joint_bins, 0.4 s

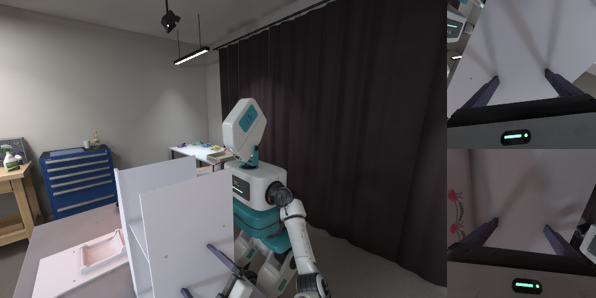R joints 84 35 -96 73 4 60 78, 523 17 225, -13 99 0, -99 -13 0, 128. L joints 29 44 5 77 130 -94 -23, 487 280 224, 15 -99 1, 70 9 -71, 127. Torso joints 224. Base. Camera 654 732 703, -50 -84 -22, -86 52 -3

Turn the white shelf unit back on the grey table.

128 132 128 127 127 133 129 255 129 131 130 121 130 121 126 255 127 128 128 128
